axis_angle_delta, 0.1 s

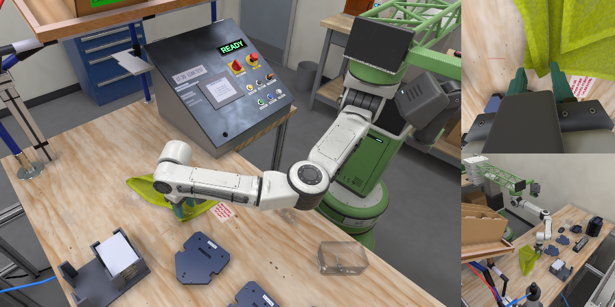R 873 -219 971, 0 0 -100, -97 -23 0, 41. Camera 1117 239 1701, -50 -52 -70, -73 69 1

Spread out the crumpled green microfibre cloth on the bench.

position: 0.0 0.0 -1.4; rotation: -0.55 -0.47 -0.70 0.1
